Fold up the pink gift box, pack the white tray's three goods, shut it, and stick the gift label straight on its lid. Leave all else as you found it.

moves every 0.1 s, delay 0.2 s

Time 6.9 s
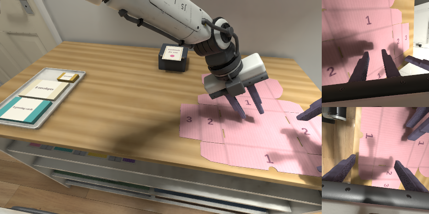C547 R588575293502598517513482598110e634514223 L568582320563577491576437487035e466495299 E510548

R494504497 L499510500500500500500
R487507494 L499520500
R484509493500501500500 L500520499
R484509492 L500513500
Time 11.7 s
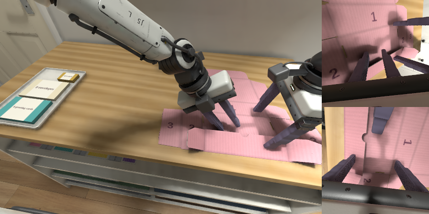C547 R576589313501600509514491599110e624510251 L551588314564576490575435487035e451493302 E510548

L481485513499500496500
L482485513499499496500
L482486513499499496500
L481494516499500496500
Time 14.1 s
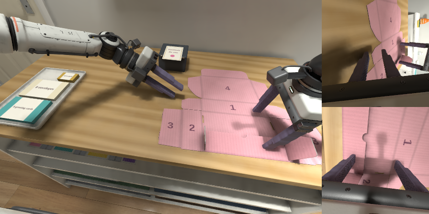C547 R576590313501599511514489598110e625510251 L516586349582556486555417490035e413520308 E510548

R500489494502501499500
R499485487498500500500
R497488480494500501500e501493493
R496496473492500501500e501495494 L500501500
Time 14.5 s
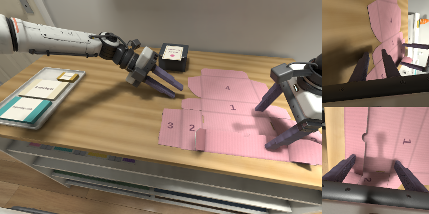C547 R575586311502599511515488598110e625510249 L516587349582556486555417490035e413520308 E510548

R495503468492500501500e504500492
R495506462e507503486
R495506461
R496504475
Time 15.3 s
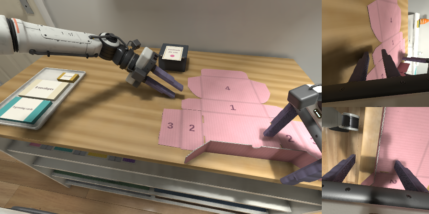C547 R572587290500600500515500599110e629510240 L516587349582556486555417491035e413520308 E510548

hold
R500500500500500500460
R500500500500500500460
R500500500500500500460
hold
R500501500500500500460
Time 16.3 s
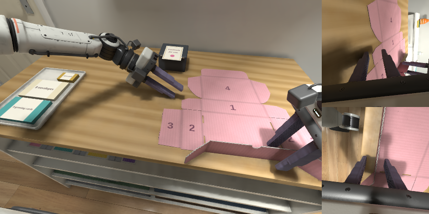C547 R572587290500600500515500599039e629510241 L516587349582556486555417490035e413520308 E510548

hold
R500497500
R500492500
R500486503499500500500
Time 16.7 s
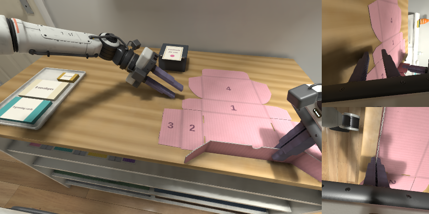C547 R572587290500600500515500599001e629510241 L516587349582556486555417490035e413520308 E510548

R499483507496500501500
R499483509494501501500
R499484510494501501500
R499483510494501501500
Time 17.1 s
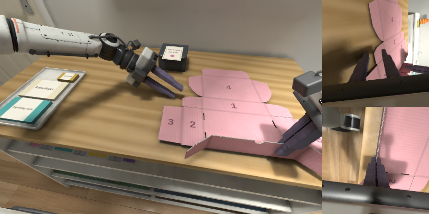C547 R572582290500600499515501599001e628508242 L516587349582556486555417490035e412520308 E510548

R499483510494501501500
R500487508495501501500 L509500500
R500494504498500500500 L525500499499500499500
L536500497499500498500
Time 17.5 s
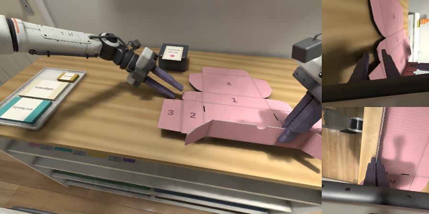C547 R572574295498599488516513598001e624505248 L516587349582556486555417490035e413520308 E510548

R500500500 L539499495500500497500
R500504499502500500500 L538499494500499496500
R500511498503500500500 L538499494499499496500
R500516497504500500500e504503494 L538500494499500496500
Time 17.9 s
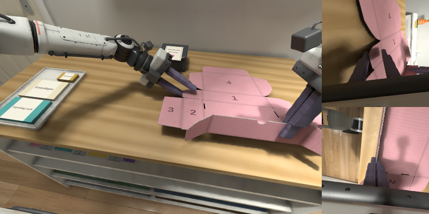C547 R572572296498599486516514598001e623504249 L530587347583553486553415491036e421522311 E510548

R499518497505500499500 L537500494500500496500
R499517497505499499500 L528500495500500497500
R499517497505499500500 L514499497500500498500
R499515498504499500500
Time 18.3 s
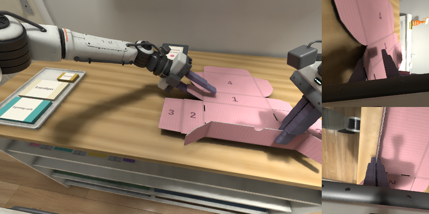C547 R572578295499600492517508598001e624505247 L546587345586548485548412492036e431527314 E510548

R499512498503499499500
R500508499502499499500
hold
hold
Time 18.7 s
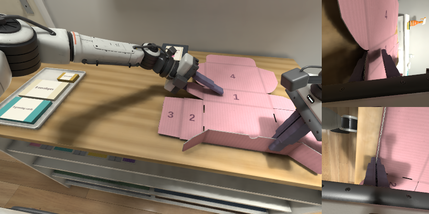C547 R572585294499600498517502599001e627508245 L550587344587547485546412492036e433528314 E510548

hold
R500500500500500500540
R500500500500500500540
R500500500500500500540
R500499500500500500540
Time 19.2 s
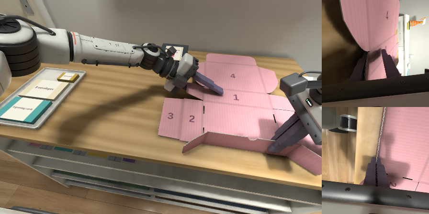C547 R572586294499600499517501599001e627509244 L550587344587547485546412492036e433528314 E510548

R500499500500500500540
R500500500500500500540
R500500500500500500540
R500500500500500500540
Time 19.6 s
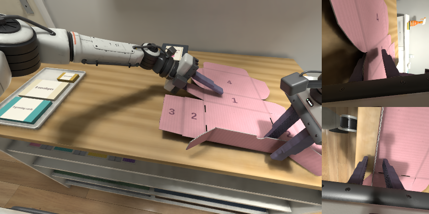C547 R572585294499600499517501599045e627509244 L550587344587547485546412492036e433528314 E510548

R500500500500500500537
hold
hold
hold
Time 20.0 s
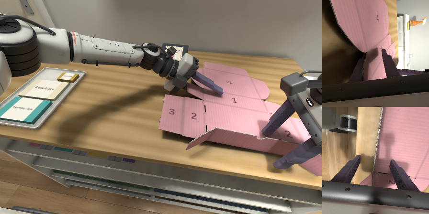C547 R572585294499600499517501599094e627509244 L550587344587547485546412492036e433528314 E510548

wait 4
R500499500
hold
R495500508499500500500
R485502520498500500500
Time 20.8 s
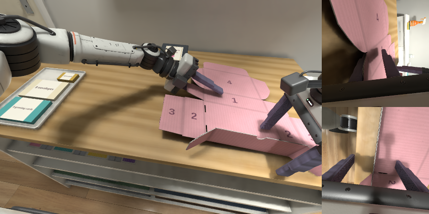C547 R572585294499600499517501599115e627509244 L550587344587547485546412492036e433528314 E510548

R478503529497500500500
R477503531497500500500
R482507526e479497528
R492514516e489501515
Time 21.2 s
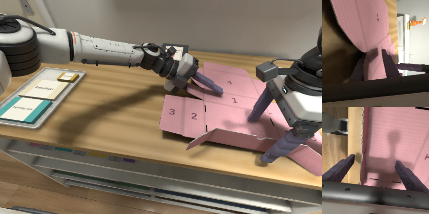C547 R565586303499600495517505598115e621507254 L550587344587547485546412492036e433528314 E510548

R499517508 L500500499503502499500
R500517503 L501499497509505498500
R501517501 L502499496513507498500e499499500
L502500496515508498500e499498500
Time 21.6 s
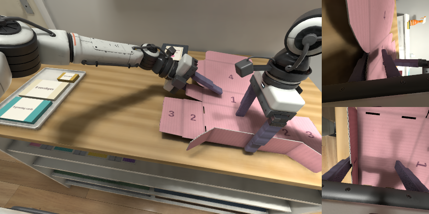C547 R562590310500600496517504598113e615507263 L549587345587546486545412488036e433529314 E510548

R501509498497499501500 L502500496517509498500
L501500496519510497500
L500499495521511496500
L500499494523512496500
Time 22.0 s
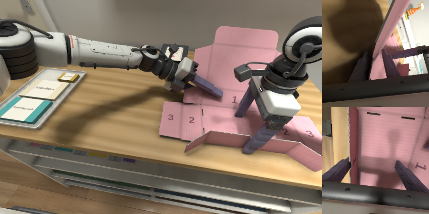C547 R562592311499600498517502599114e616508263 L549587342587546486538416461036e431530314 E510548

L499498493523512495500
L499497492524513494500
L498497491525513494500
L498497490525512494500
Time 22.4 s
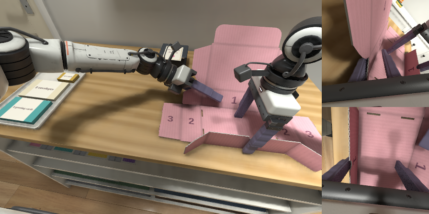C547 R561592310499600497517503599114e616508262 L549587340588545486523433430036e427533314 E510548

L498498491523511494500
L498498492520510494500
L498499492518509495500
L498499491517509495500
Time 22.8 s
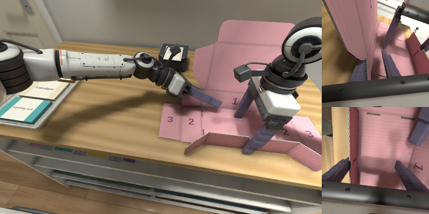C547 R561593310499600497516503599114e616508263 L548586336590542486503462408036e423538313 E510548

L498499493516508496500
L499501495513506497500
L499501496511504497500
L499502495510504497500e495504498
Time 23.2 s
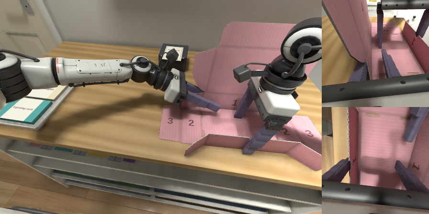C547 R561593310499600496516504599114e615508263 L547586333591539485489487401036e420543311 E510548

L499501496507504498500
L499501498
hold
L500501499500500500500
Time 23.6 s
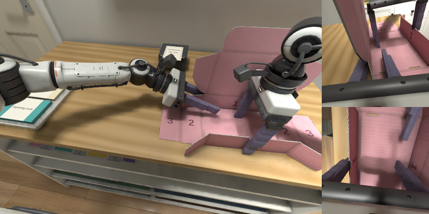C547 R561593310499600496516504599114e615508263 L546586332592537485484500401036e418545311 E510548

hold
hold
L500501504499500500464
L501501508
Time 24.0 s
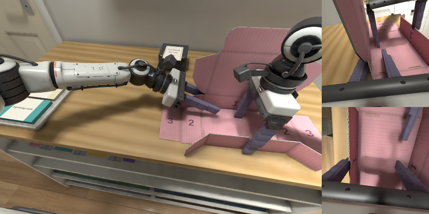C547 R561593310499600496516504599114e615508263 L546586332592537485484501401036e418545311 E510548

L502501510
L502501509
L501502505
R502501499
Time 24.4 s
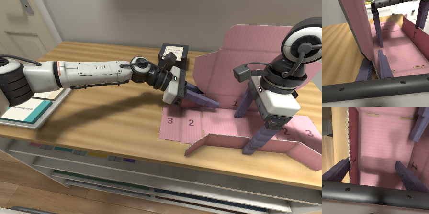C547 R561593310499600496516504599114e615508263 L547586335592537485484500401006e419546311 E510548

R501488498
R502473496
R505467495
R508469495 L500502500
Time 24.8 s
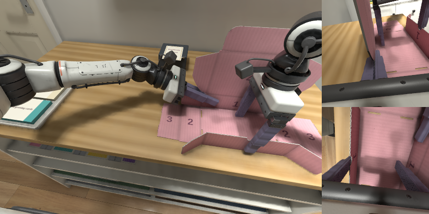C547 R561589310499600495516505599115e615507262 L547586336592537485484500401001e420546311 E510548

R510471495e504489487
R510473495
R507483496
hold
